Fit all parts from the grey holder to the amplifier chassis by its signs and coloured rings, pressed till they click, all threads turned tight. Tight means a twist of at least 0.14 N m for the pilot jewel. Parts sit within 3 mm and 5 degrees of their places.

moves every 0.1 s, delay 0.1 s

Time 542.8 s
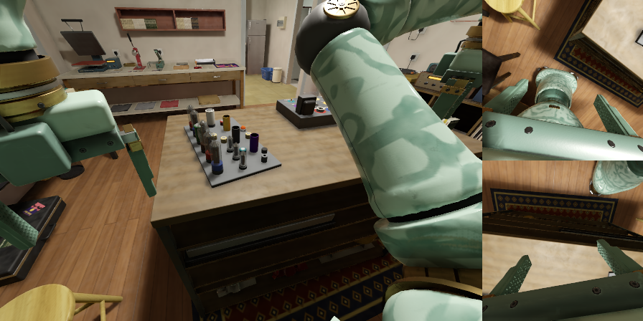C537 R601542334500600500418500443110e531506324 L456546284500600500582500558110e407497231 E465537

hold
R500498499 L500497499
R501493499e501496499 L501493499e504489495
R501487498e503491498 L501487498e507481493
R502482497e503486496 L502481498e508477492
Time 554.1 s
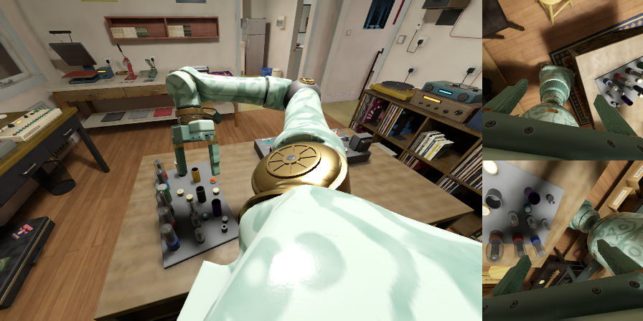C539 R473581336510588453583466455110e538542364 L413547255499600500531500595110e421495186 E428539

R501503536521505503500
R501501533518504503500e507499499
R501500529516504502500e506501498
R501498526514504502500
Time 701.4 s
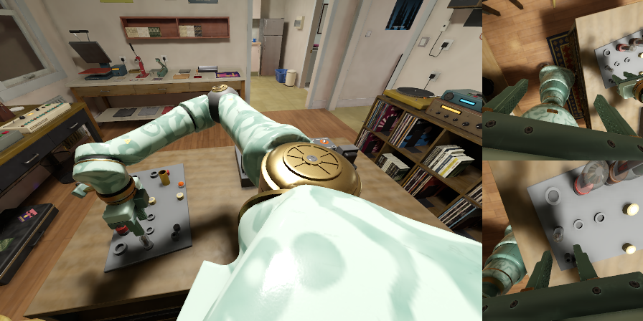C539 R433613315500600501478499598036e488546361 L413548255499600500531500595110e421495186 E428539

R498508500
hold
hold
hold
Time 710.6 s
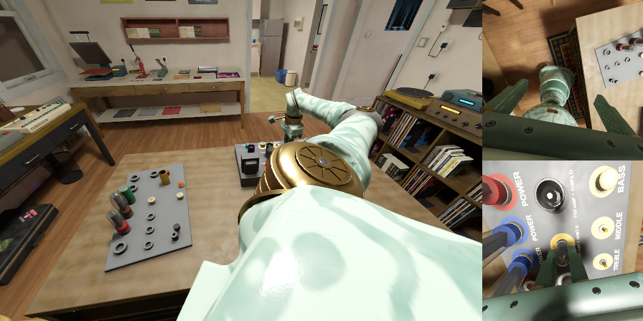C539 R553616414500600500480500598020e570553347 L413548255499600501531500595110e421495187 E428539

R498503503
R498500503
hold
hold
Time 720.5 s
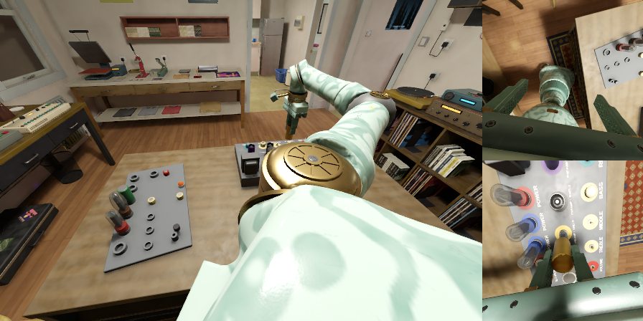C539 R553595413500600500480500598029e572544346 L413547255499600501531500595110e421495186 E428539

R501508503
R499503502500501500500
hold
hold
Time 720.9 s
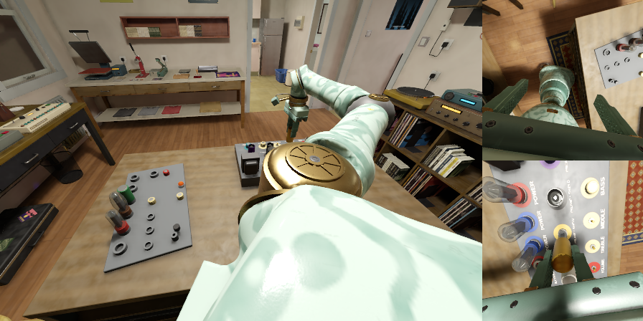C539 R554598413500600500480500598029e572546345 L413547255499600501531500595110e421495186 E428539

R498511502
R498522503
R498527503e503514497
R499528502e504516495
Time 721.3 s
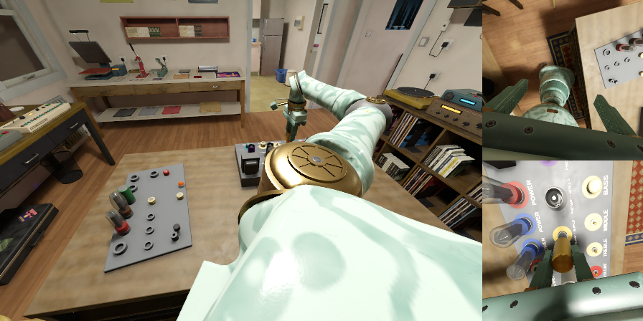C539 R554605413500600500480500598029e572550346 L413547255499600501531500595110e421495186 E428539

R500524502
R499518502
R499512502
R499508502
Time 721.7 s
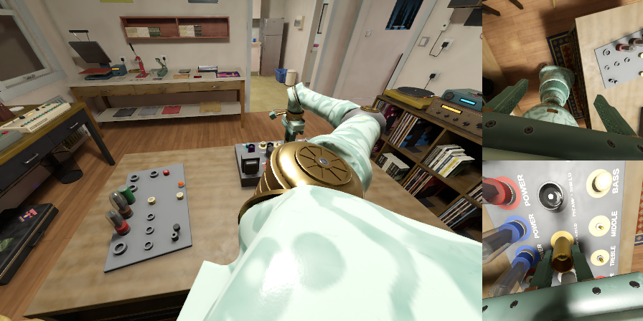C539 R554613413500600500480500598029e571553346 L413547255499600501531500595110e421495186 E428539

R500506502
R500505502
hold
hold
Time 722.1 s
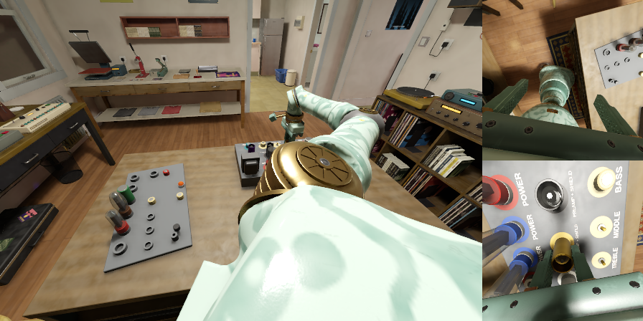C539 R554615413500600500480500598029e571554346 L413547255499600500531500595110e421495186 E428539

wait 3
R500501502
hold
hold
R500506502
R500511502
R500513502
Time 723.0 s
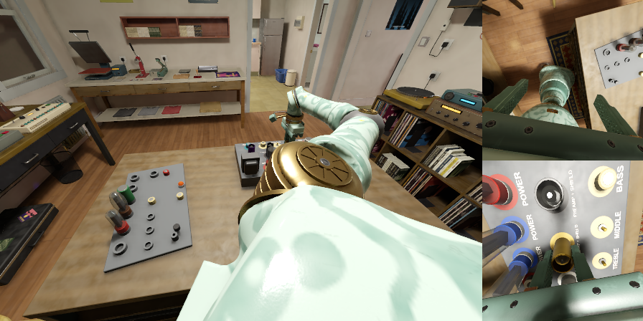C539 R554616413499600500480500598029e571554346 L413547255499600501531500595110e421495186 E428539

R500515502
R500516503
hold
hold
R500510503
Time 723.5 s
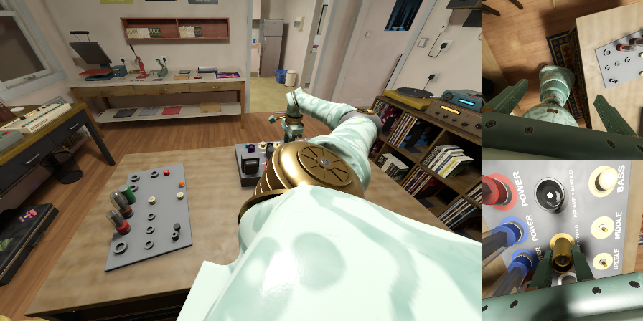C539 R554616414500600501480499598029e571555347 L413547255499600501531499595110e421495187 E428539

R500505502
R500502502
R500500502
hold
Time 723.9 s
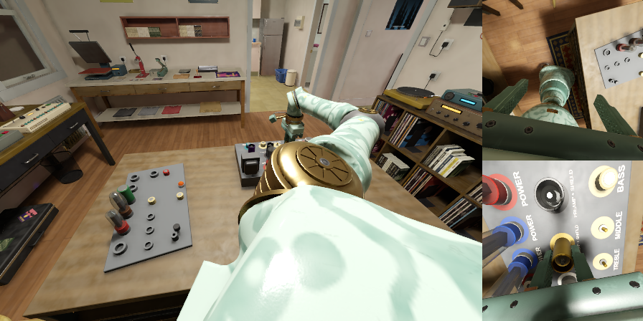C539 R554616413500600500480500598029e571554345 L413547255499600500531500595110e421495186 E428539

hold
R500500502500500500513
Re505502495
hold
hold
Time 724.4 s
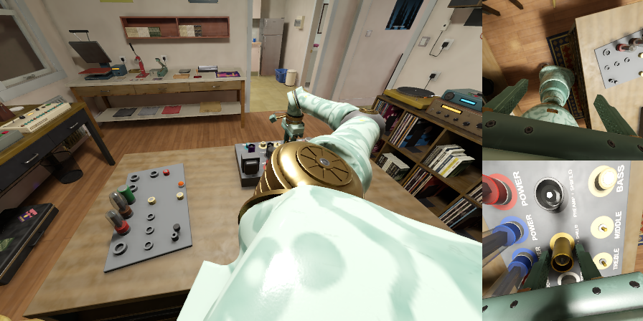C539 R554615413499600501481499598042e571554345 L413547255499600500531500595110e421495186 E428539

R498496502
R498485501
R493473498
R486464494e509485493
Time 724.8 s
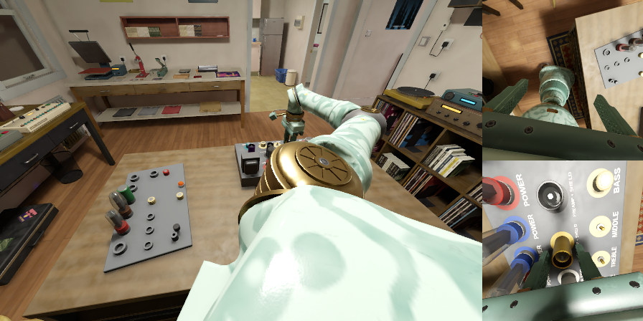C539 R553610413499600501481499598042e572551345 L413547255499600500531500595110e421495186 E428539

R478462488499502499500e509485492
R470466483499503499500e507487494
R462473480500504500500
R457479477500505500500
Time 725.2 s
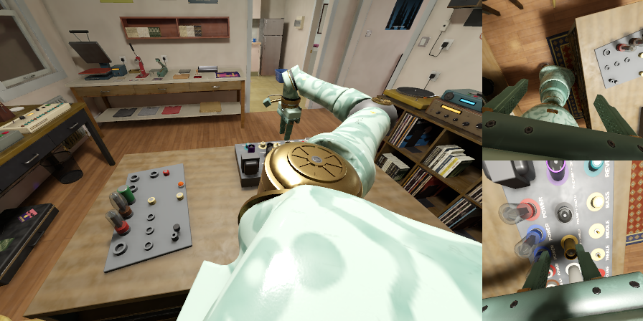C539 R544595408500600501483499598042e573547344 L413547255499600500531500595110e421495186 E428539

R456485475499505500500
R455490474499505501500e497502503
R454493474499506501500e494505506
R453495474499506500500e489505510
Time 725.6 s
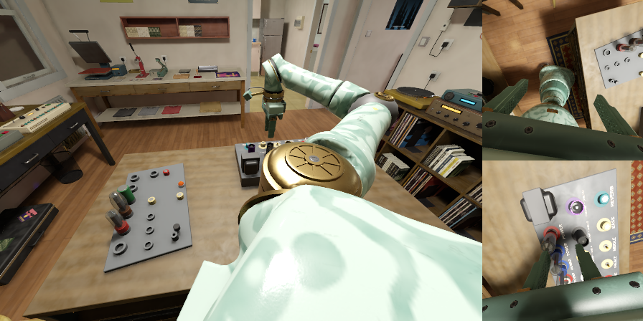C539 R526587396500600501490499600042e572545345 L413547255499600500531500595110e421495186 E428539

R453498474499506500500
R452500474499506501500
R452501474499507501500
R453502473500507500500
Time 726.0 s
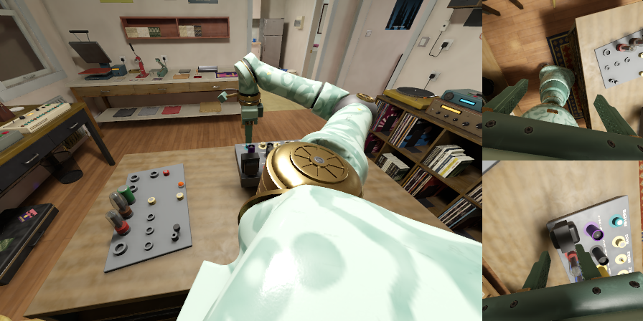C539 R502586383500600501501499600042e563547353 L413548255499600500531500595110e421495186 E428539

R452503473500507500505
R452505474499507501500e468500518
R453505474499507501500
R453505474500507500500
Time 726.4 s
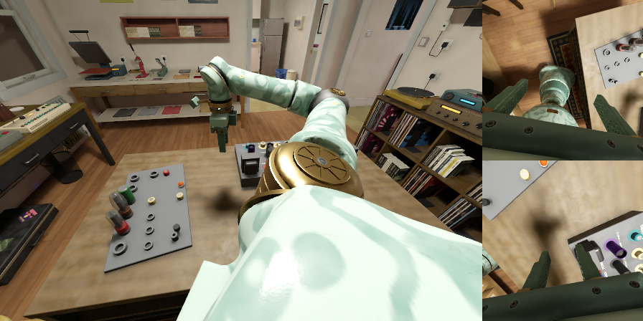C539 R482586370500600500512500599042e549546361 L413547255499600500531500595110e421495186 E428539

R453506474500507500500
R453507474500506501500
R453507474499506501500e455488509
R453507474499507501500e452488506
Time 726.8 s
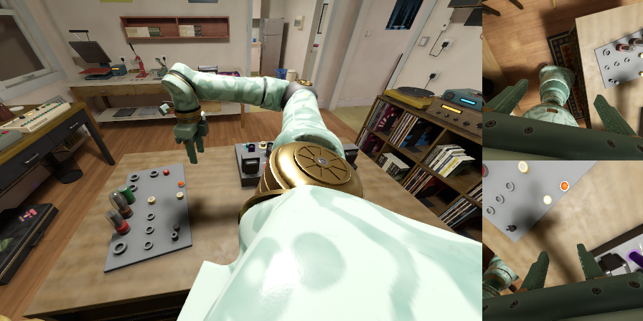C539 R462588358501600501522499598047e529542366 L413547255499600500531500595110e421495186 E428539

R452508474500507501500e451489503
R452508474500506501500
R452508474499506501500
R453509474499506501500
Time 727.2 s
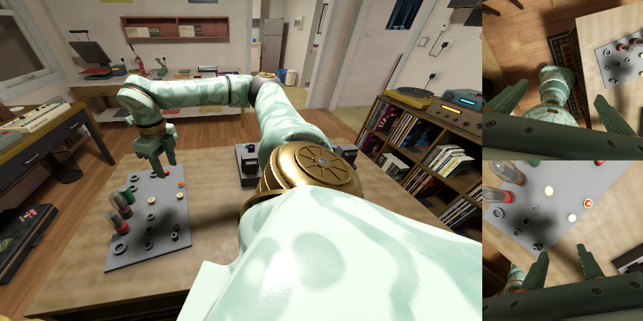C539 R443591348501600501530499595047e512539366 L413547255499600500531500595110e421495186 E428539

R453511474500505501500
R453512474500505501500
R454514476500504501500
R457516477500504501500
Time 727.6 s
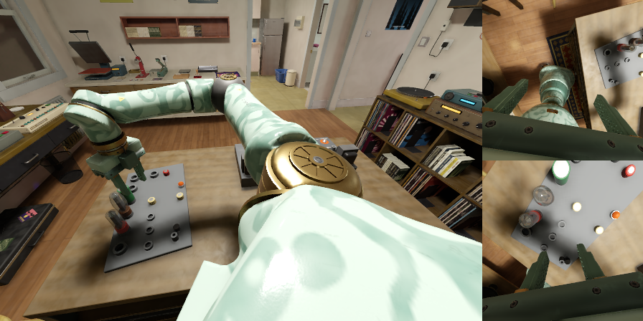C539 R423595336500600500538500592047e490540361 L413547255499600500531500595110e421495186 E428539

R465518482500503501500
R476520489
R487517495500501501500
R494511500
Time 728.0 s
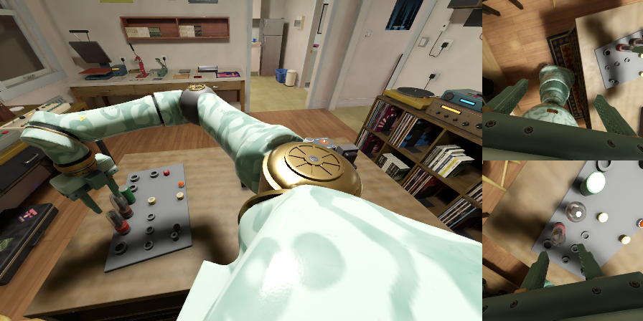C539 R408603327500600500542499591047e475544353 L413547255499600500531500595110e421495186 E428539

hold
R499502502
hold
hold
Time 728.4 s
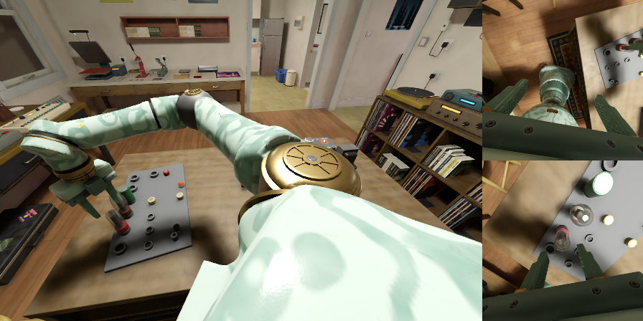C539 R407605326500600501543500590047e474545353 L413547255499600500531500595110e421495186 E428539

R498510502
R497519502
R497525502
R498527501
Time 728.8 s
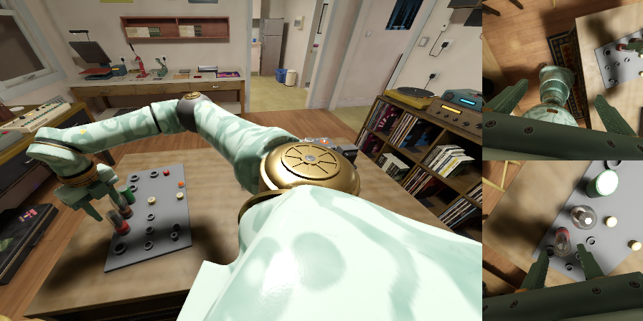C539 R407612327500600501543500590047e474549352 L413547255499600500531500595110e421495186 E428539

R499525501
R499520501
R499512501
R499506502
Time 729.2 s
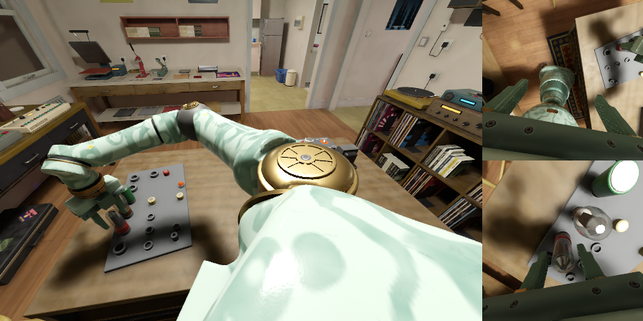C539 R407620327500600501543500590047e473552352 L413547255499600500531500595110e421495186 E428539

hold
hold
R499501501500500500460
R499501501500500500460
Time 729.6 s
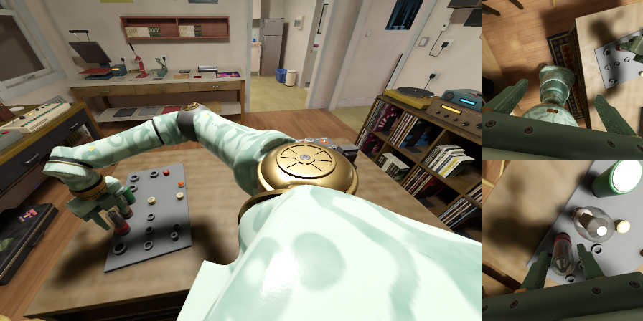C539 R406620327500600501543500590032e473553352 L413547255499600500531500595110e421495186 E428539

R499501501499500500468
hold
hold
hold
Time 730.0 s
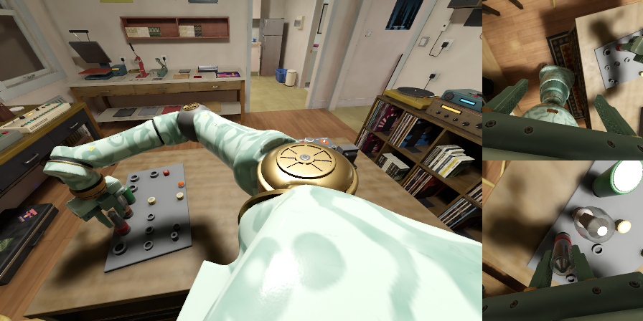C539 R406620327499600500543500590030e473553352 L413547255499600500531500595110e421495186 E428539

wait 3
R499500501
hold
R499501501
hold
R499500501
R500490502
R502478503
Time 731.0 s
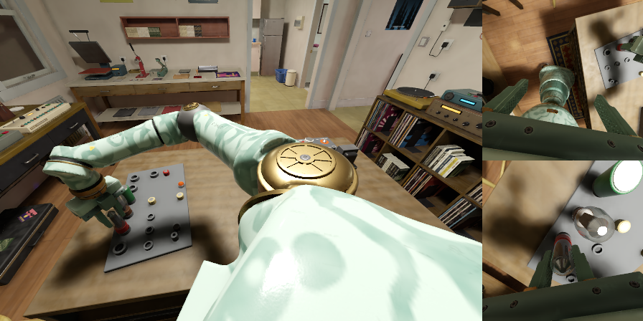C539 R406619326500600500543500590030e473552352 L413547255499600500531500595110e421495186 E428539

R512468508
R523463514
R533466519500500499500
R539472522
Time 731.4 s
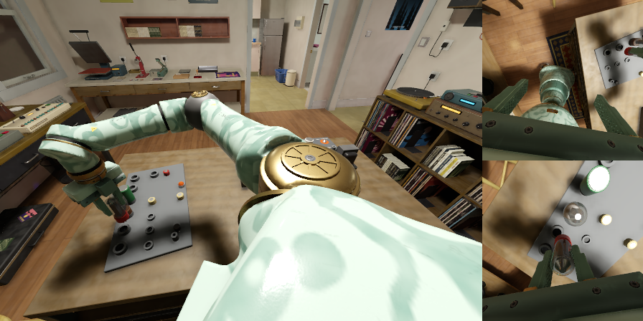C539 R412606330499600500543500590030e479546356 L413547255499600501531500595110e421495186 E428539

R543478524
R546481525
R547484525
R548486525
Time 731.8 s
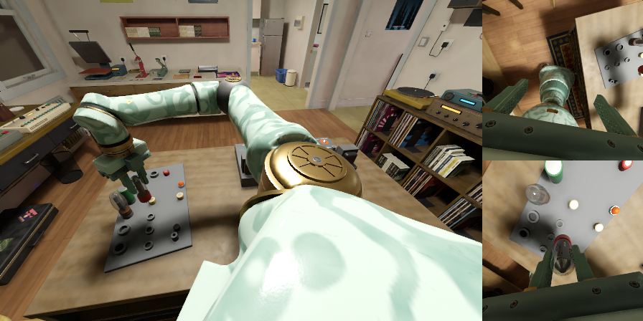C539 R433594340499600500543500590030e504540365 L413547255499600501531500595110e421495186 E428539

R548488524
R548489524
R549490525
R549491525
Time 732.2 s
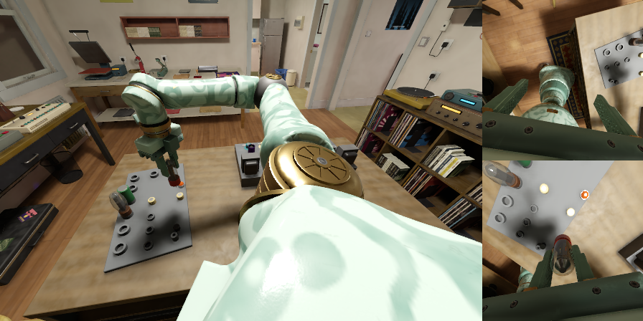C539 R452589349499600500543500590030e522541367 L413547255499600501531500595110e421495186 E428539

R550492524
R550493523
R550494523
R549494523
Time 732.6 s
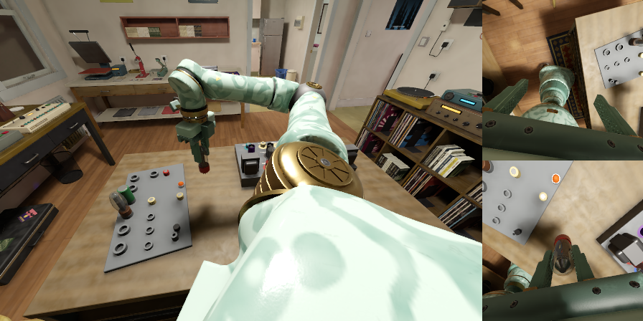C539 R477584359499600500543500590030e550546360 L413547255499600501531500595110e421495186 E428539

R550494523e541509479
R551495522e539507475
R551495522e538498473
R551495522e538489470
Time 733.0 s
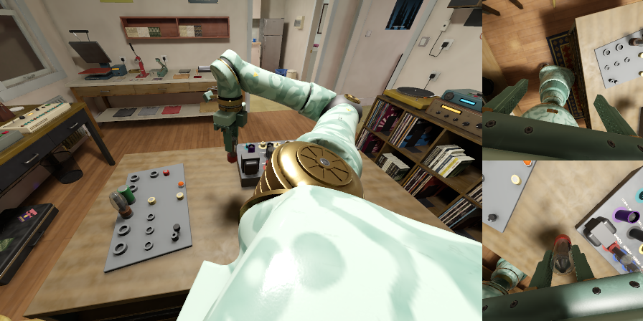C539 R499581368499600500543500590030e567548350 L413547255499600501531500595110e421495186 E428539

R551494522500499499500e534489470
R550494521
R551494521
R552495520
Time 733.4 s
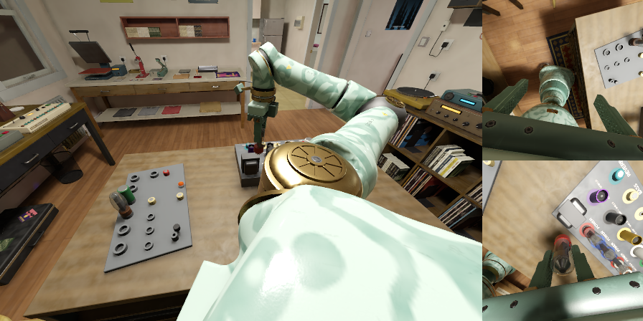C539 R522579377499600500542500591030e579544338 L413548255499600501531500595110e421495186 E428539

R551495520
R551494520e515490477
R551494519
R551495519
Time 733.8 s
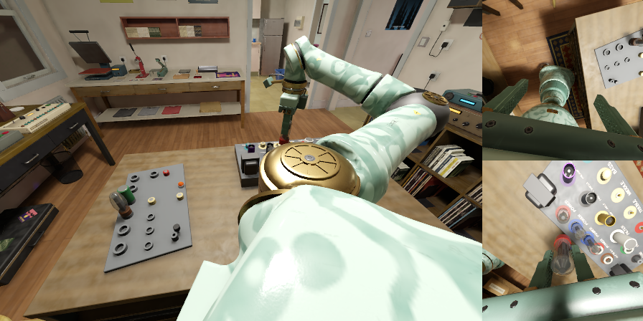C539 R545575384499600500542500591030e585539329 L413548255499600501531500595110e421495186 E428539

R552496518
R551500518e506493487
R547513517e505503491
R539529514e505512493
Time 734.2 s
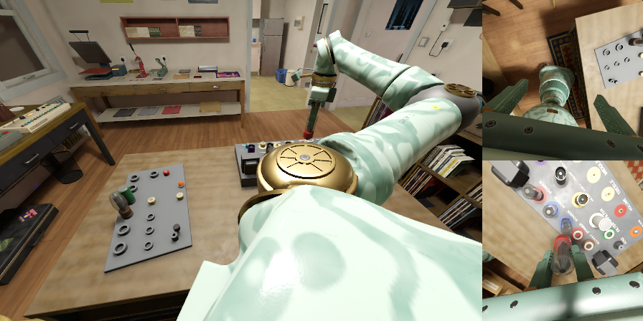C539 R568574391499600500542500591030e587536326 L413547255499600501531500595110e421495186 E428539

R527541510e505521494
R515546507e505526493
R506540505e504522493
R501530503e503517493
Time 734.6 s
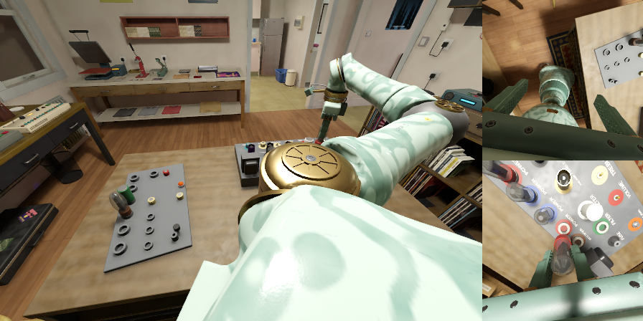C539 R578592394500600500542500591030e587546325 L413547255499600501531500595110e421495186 E428539

R500518502
R500508502
hold
hold
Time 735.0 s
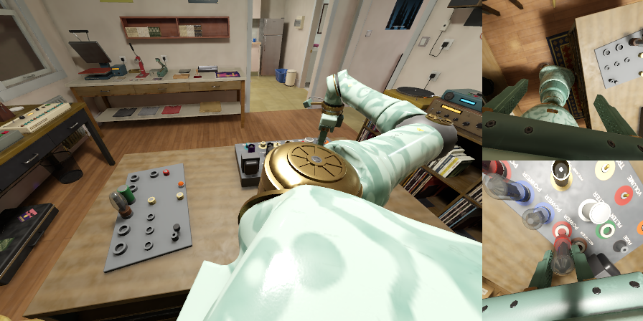C539 R579598395500600500542500591030e587548325 L413547255499600501531500595110e421495186 E428539

R499501501
hold
R499502502
R496508504
